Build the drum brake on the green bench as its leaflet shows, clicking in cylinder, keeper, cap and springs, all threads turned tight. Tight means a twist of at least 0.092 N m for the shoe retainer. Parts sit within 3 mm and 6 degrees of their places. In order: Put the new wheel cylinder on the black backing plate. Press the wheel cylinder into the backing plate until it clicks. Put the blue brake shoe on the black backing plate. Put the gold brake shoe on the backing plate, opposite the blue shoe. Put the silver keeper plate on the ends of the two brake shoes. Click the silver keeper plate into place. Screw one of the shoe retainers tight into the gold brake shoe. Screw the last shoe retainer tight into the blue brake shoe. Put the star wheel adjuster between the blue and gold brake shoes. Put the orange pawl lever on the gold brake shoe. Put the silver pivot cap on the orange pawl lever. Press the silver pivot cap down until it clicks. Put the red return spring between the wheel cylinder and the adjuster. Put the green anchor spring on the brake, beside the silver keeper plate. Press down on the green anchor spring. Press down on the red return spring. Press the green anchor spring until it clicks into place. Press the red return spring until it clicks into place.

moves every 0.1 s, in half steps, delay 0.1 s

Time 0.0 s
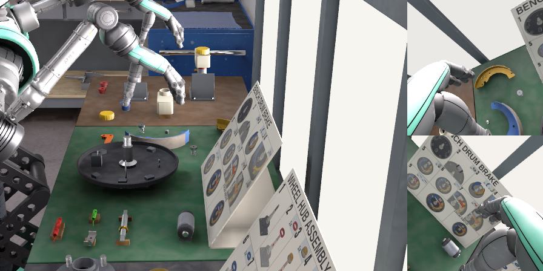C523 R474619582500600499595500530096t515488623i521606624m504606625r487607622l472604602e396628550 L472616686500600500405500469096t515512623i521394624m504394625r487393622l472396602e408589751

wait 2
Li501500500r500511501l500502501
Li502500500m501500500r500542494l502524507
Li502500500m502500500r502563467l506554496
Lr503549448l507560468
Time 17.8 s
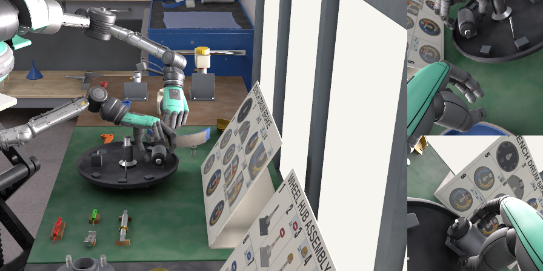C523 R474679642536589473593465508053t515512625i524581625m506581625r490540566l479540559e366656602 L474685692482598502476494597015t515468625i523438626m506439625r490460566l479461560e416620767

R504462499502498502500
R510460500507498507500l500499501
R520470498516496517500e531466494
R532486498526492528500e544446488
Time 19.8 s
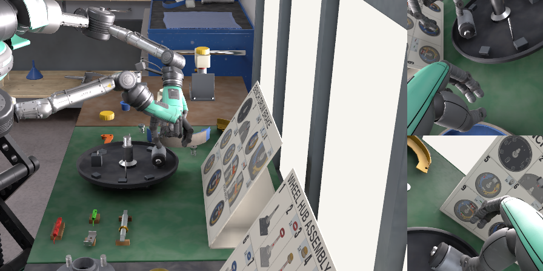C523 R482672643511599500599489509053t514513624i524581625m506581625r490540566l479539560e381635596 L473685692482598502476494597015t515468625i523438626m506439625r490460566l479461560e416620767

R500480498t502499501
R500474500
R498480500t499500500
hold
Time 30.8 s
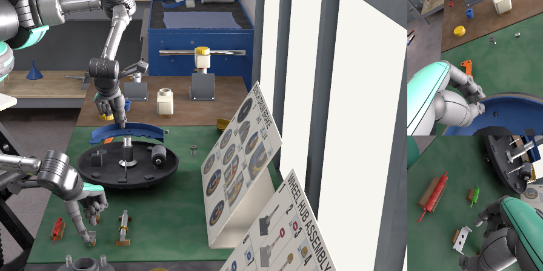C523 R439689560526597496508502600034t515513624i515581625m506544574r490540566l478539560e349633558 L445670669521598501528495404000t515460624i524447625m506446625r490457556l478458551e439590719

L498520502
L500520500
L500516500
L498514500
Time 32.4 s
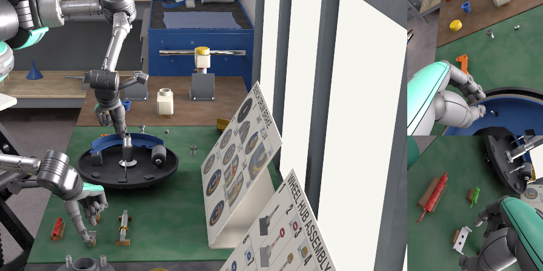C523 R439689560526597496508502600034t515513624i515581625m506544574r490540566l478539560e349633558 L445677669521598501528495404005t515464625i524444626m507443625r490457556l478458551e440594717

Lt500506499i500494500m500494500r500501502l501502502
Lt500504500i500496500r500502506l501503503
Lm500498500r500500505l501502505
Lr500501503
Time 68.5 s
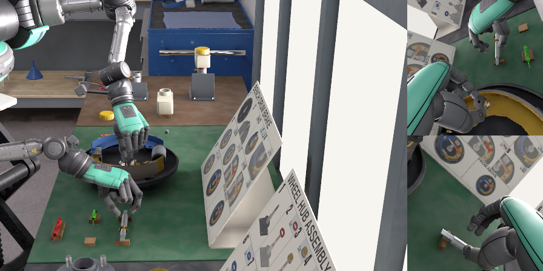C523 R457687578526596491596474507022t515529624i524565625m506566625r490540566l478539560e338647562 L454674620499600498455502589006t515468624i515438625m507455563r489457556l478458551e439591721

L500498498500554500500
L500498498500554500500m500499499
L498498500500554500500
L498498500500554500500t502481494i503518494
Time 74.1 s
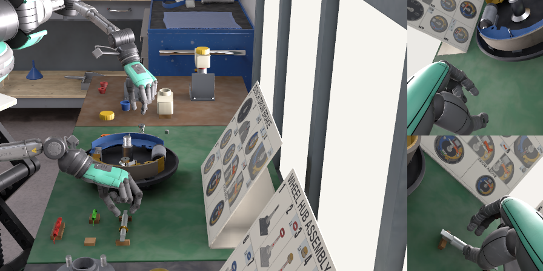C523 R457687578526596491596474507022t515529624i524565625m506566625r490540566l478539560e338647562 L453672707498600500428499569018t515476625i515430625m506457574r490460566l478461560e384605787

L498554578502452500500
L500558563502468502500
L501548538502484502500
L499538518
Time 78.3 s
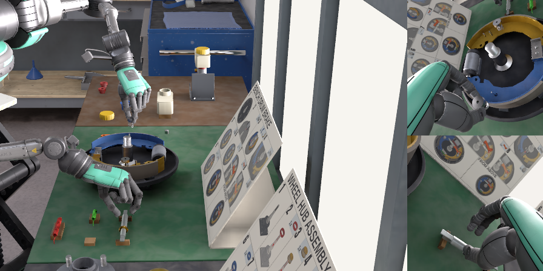C523 R457687578526596491596474507022t515529624i524565625m506566625r490540566l478539560e338646562 L451665669499600502444498583006t515467624i515437625m507455563r490458556l478458551e415602771

L497506474
L500504490
hold
hold
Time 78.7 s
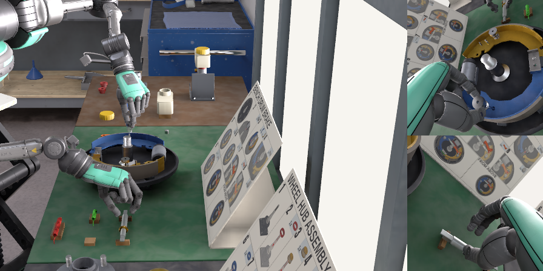C523 R457687578526596491596474507022t515529624i524565625m506566625r490540566l478539560e338646562 L451666664499600501445498584006t515467624i515437625m507455563r489457556l478458551e421601765

hold
L497502505495500497500t503476491i504525490m500500501r500500501
L495504507491500496500t505465483i507535482
L497506505491500498500t505464482i507535481
L498508502i507535481m500500499r500499500
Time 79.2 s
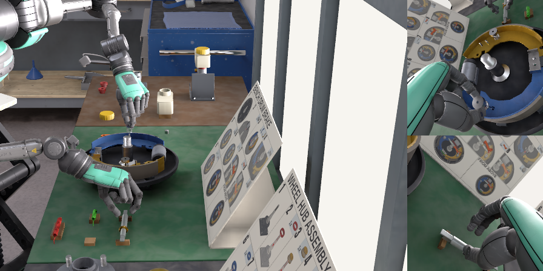C523 R457687578526596491596474507022t515529624i524565625m506566625r490540566l478539560e338646562 L451667664501600498445502584005t515466624i515438625m507455564r490457556l478458551e419601767

L500512500t505464482
L500514500r500500499
L500516500
L498516500
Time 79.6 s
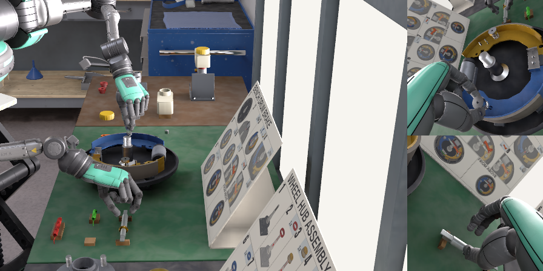C523 R457687578526596491596474507022t515529624i524565625m506566625r490540566l478539560e338646562 L451669665501600496445503584005t514466624i516438625m507455563r490457556l478458551e419602768

L498516500
L500516500
L500512500t508464482
L500506500500504500500
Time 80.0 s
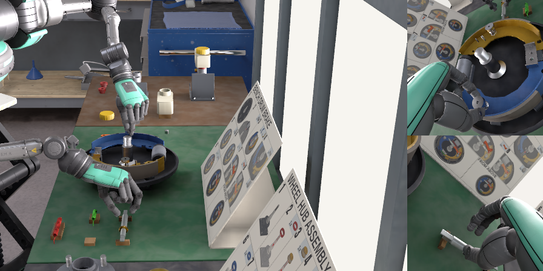C523 R457687578526596491596474507022t515529624i524565625m506566625r490540566l478539560e338646562 L450673665501600497445503584005t513466624i516438625m507455563r490457556l478458551e419603767

L500502500502522500500
L500502502502542500500
L500502502500552500500
L500502502498552500500
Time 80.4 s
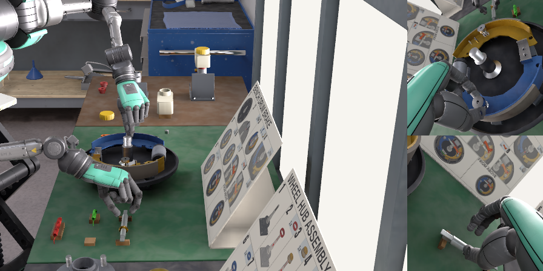C523 R457687578526596491596474507022t515529624i524565625m506566625r490540566l478539560e338646562 L451673665500600497459503591005t515466624i516437625m507455563r490457556l478458551e420603767

L500500502498552500500
L500500502500554500500e517498481
L500500500500554500500
L500500500500554500500
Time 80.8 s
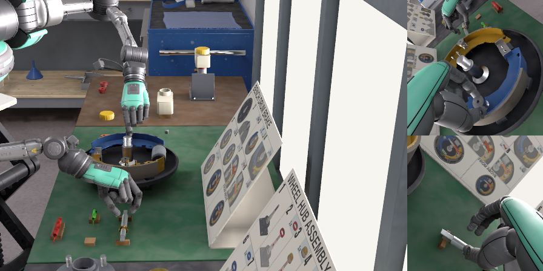C523 R457687578526596491596474507022t515529624i524565625m506566625r490540566l478539560e338646562 L451673665499600497496503600005t516466624i516437625m507455563r490457556l478458551e422603764

L498500500500554500500
L498500500500554500500
L498500500500554502500e526502465
L500500500500554502500
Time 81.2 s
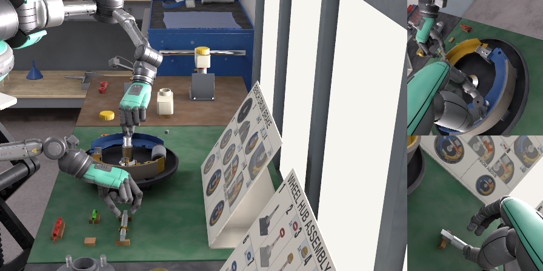C523 R457687578526596491596474507022t515529624i524565625m506566625r490540566l478539560e338646562 L451674664498600497534503594005t516466624i516438625m507455563r490457556l478458551e426604759

L500500500500552500500
L498500500500552500500
L498498500500552500500e524498455
L500500500500554500500
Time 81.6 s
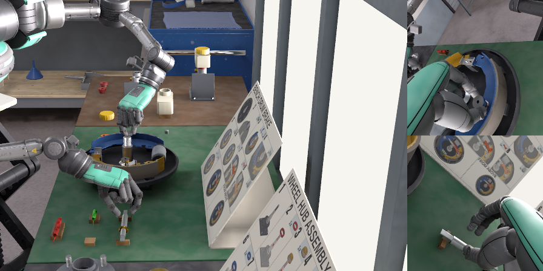C523 R457687578526596491596474507022t515529624i524565625m506566625r490540566l478539560e338647562 L451674664497600498568504574005t516466624i516438625m507455563r490457556l478458551e432605750

L500500500500554500500
L498498500500552500500
L498498502500552500500t501464482
L498500502502552500500
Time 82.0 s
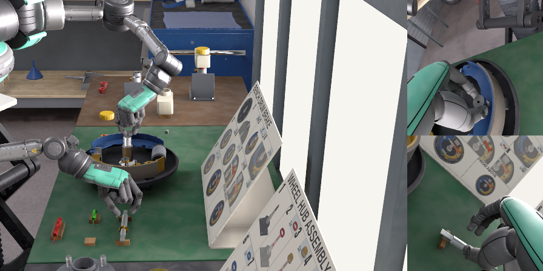C523 R457687578526596491596474507022t515529624i524565625m506566625r490540566l478539560e338647562 L451674664496600499591504542005t519466624i515438625m507455563r490457556l478458551e436605740

L498498502502554500500e513494449
L498498502500550500500
L498498502500532500500
Lt496465482i507535481
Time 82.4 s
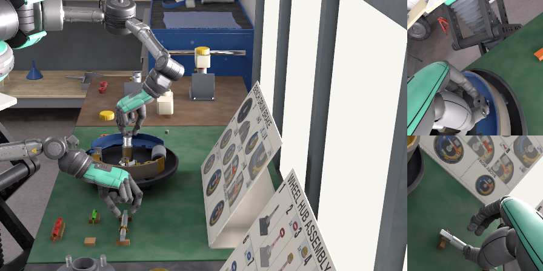C523 R457687578526596491596474507022t515529624i524565625m506566625r490540566l478539560e338646562 L451674663495600500600505506005t522466624i515438625m507455563r490457556l478458551e438605730

L499498506502502498500
Lt493465482
hold
Lt495473488i506528487
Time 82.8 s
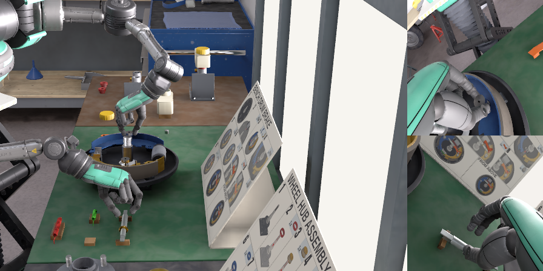C523 R457687578526596492596474507022t515529624i524565625m506566625r490540566l478539560e338646562 L451674663496600501600504501004t523465624i515438625m507455563r490457556l478458551e439605728

Lt498490497i502510497
Lt500501500i500499500
Lt500501500i500499500
Lt500501500i500499500
Lt500502500i500499500
L500500500t499507500i500495500m500500502r500501501l500501501
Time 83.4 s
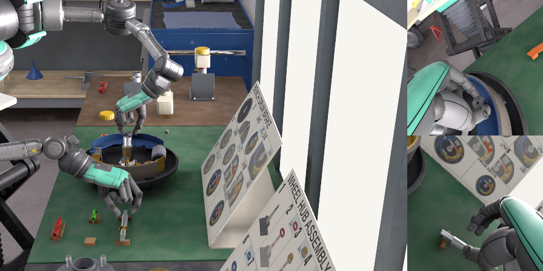C523 R457687578526596491596474507022t515529624i524565625m506566625r490540566l478539560e338646562 L451673664496600501600504500008t523468624i515435625m507455563r490457556l478458551e439605729

Lt495508500i500494500m500501506r500501502l500500503
Lt494505500i500496500m500502507r500502506l500501504
Lt495502500i500501500m499501507r500501504l501502506
Lt497501500i500502500m499500505r500502504l501502504
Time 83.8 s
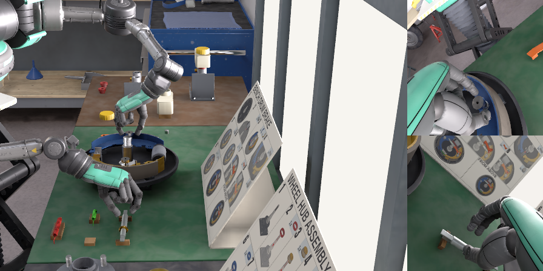C523 R457687578526596491596474507022t515529624i524565625m506566625r490540566l478539560e338646562 L451673664496600501600504501017t519475624i515429625m507457568r490459559l478459554e439605729

Lt498501500m500500502r500501503l501500502
L500498500m500500502r500501503l501500502
L500494500t499500500
L500488500m500499502r500500502
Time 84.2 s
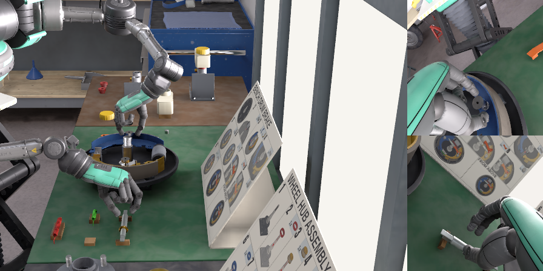C523 R457687578526596491596474507022t515529624i524565625m506566625r490540566l478539560e338646562 L451673664496600501600504501017t516476624i515431625m506457572r490461564l479460558e439605729

L500482500r500499501l500501501
L500478500r500499501
hold
L500494500
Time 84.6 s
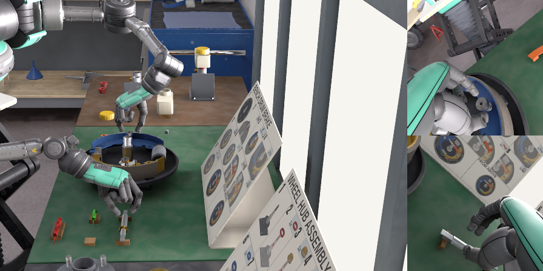C523 R457687578526596491596474507022t515529624i524565625m506566625r490540566l478539560e338646562 L451670664496600501600504500017t515476624i515431625m506456574r490460566l479461560e439604729

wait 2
Lt500501500i500498500
Lt499509502i499489502
Lt499521502i499477502
Lt500530499i500470498
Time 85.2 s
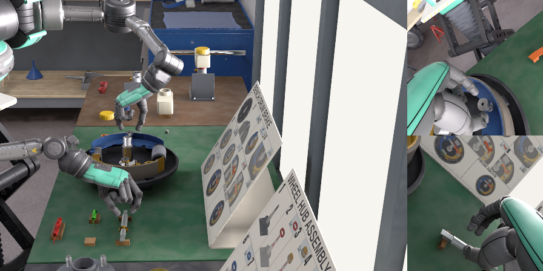C523 R457687578526596491596474507022t515529624i524565625m506566625r490540566l478539560e338646562 L451669664496600501600504501022t515478625i515427626m506456574r490460566l478461560e439604729

Lt501527497i501477496
hold
Lt500507498
hold
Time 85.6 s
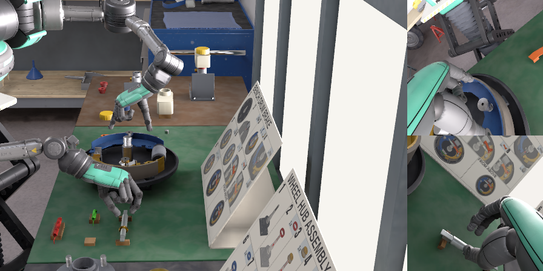C523 R457687578526596491596474507022t515529624i524565625m506566625r490540566l478539560e338646562 L451669664496600501600504501069t515511624i515398625m506456574r490460566l478461560e439604729

hold
hold
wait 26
R500508500
R498518500
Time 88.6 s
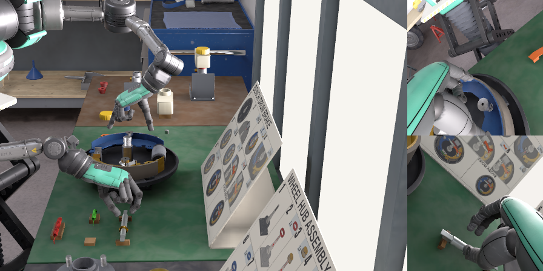C523 R457687578526596491596474507022t515529624i524565625m506566625r490540566l478539560e338646562 L451669664496600501600504501071t515512623i515396624m506456574r490460566l478461560e439604729

R498526500
R500528500
R500522500
R498514500
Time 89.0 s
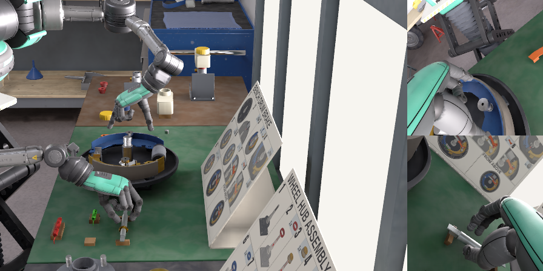C523 R457693578526596491596474507022t515529624i524565625m506566625r490540566l478539560e338648563 L451669664496600501600504501071t515512623i515396624m506456574r490460566l478461560e439604729

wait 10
R500500500
hold
hold
hold
hold
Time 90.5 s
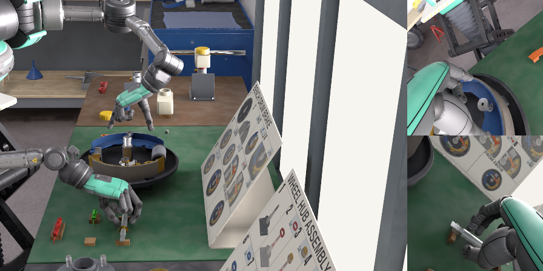C523 R457694578526596491596474507022t515529624i524565625m506566625r490540566l478539560e338648564 L451669664496600501600504501071t515512623i515396624m506456574r490460566l478461560e439604729

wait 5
Rt500501500i500499500 L491496516t500496501i500501500
Rt500505500i500496500m500496500 L482492532500502500500t500488502i500507501
Ri500496500 L473500552500502498500t500485501i500511501
Rt500505500i500495500m500496500 L466514568500502498500t500486496i500508499e479494569
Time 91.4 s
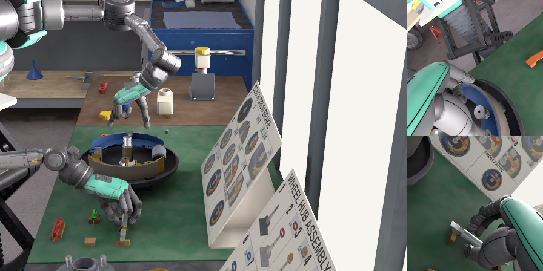C523 R457694578526596491596474507017t515531624i524563625m506564625r490540566l478539560e338648564 L449669668496600501600504500059t515504624i515404627m506456574r490460566l478461560e438604733

Rt500505500i500495500m500496500 L460526579500504498500t500489491i500505498e472498577
Rt500501500i500497500m500496500 L457534584500504498500t501488483i500507490e466502578
Rt500499500i500501500m500496501 L455540584500504498500t501491486i501511482
R500498500t500507498i499497499m500499499l501500499 L456544582500504498500t501489491i501510484
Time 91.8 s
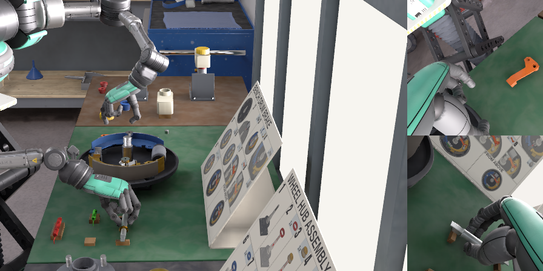C523 R457694578526596491596474507012t515533625i524560626m507560625r490540566l478539560e338649563 L441675685499600500600501498036t517487612i515416620m506456574r490460566l478461560e432603749

R500490500t501514496i499494498m499498498r500500497l501500497 L458552579502504500500t500490497i501509492
R500476502t502518495i499492498m499495497 L461556573502504500500t500495499i501510498
R503454514t502515495i499492497r500500497l501500497 L468556559500504498500t500498500i501505500
R501438528m500493497r500500497l501500497 L478552543i501505500
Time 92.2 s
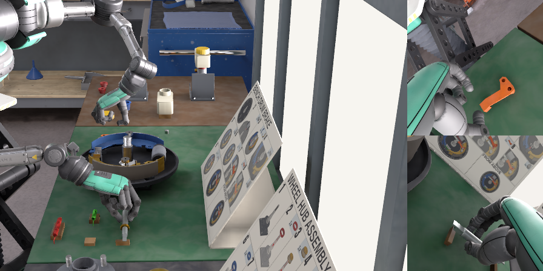C523 R457691578526596491596474507009t515536624i524560626m506560625r490540563l479539557e338648563 L432686701500600500600500494020t517477606i517429608m506456574r490460566l478461560e423606762

R503420548i498491497r500500497 L487544527
R504408564498500500500r500500497l500500498 L492532514t500498500
R507404578496500501500r500500497l500500498 L498516502
R506408586 L500504500t500498499i500503499m500500499l500500499
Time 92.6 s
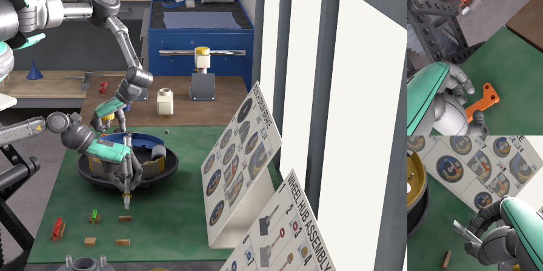C523 R458674589526596491596474507009t515535624i523559626m506560625r490540560l479539554e342646563 L429694706500600500600500494017t517476606i518433608m506456574r490460566l478461560e420608766

R505414591498500500500r500501498l500501498e557484522 Lt500499500i499500500m499500500
R504418595496498501500 Lt500499500i500502500
R505424601 Li500499500l501500500
R506434605498500500500r499501499l500501499
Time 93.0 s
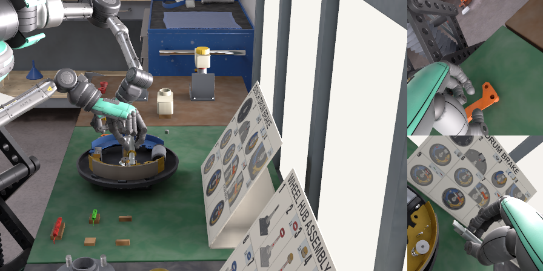C523 R459655609526596489596474508009t515535624i523559626m506560625r491541558l479540552e353644568 L429695706500600500600500494014t517474606i517434608m506456574r490460566l478461559e420608765

R509446610498500498500 Li500499500m501500500
R507462615
R507500613496500501500t501514495r500501499l500501500
R505540603
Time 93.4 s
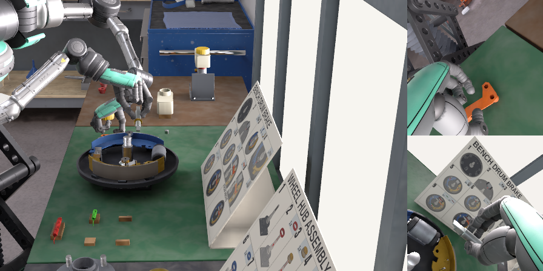C523 R461646633527595487596474508009t515535624i523559626m506560625r490541557l478541551e368641580 L429695706500600500600500494014t517474606i518433607m506456574r490460566l479461559e420608765

R504580575498498498500e506522542
R502602544e486532521
R499602518e478532510
R497590507500500500500e479530506
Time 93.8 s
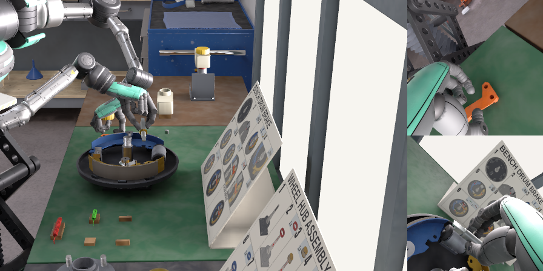C523 R462663647527595485596474509009t515535624i523559625m506560625r490542556l478542551e371645590 L430695706500600500600500494014t517474606i518433607m507456574r490460566l479461559e420608765

R498566502e484520503
R498544500
R500518500
R500506500
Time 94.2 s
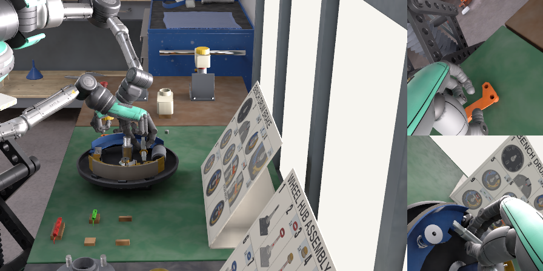C523 R462676647527595485596474509009t515535624i523559625m506560625r490542556l478542551e367650591 L430695706500600500600500494014t517474606i518433607m507456574r490460566l479461559e420608765

R500500500
hold
R498500500500500498500
R496500501494506491500
R494504501489510484500
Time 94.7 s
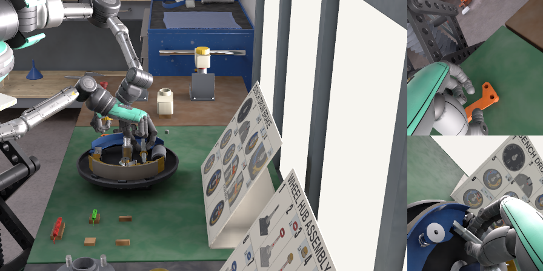C523 R462677647528595485596474509009t515535624i523559625m506560625r490542556l478542551e367650591 L429695706500600500600500494014t517474606i518433607m507456574r490460566l479461559e420608765

R496504503491508487500
R498506500
R500506500
R500504498
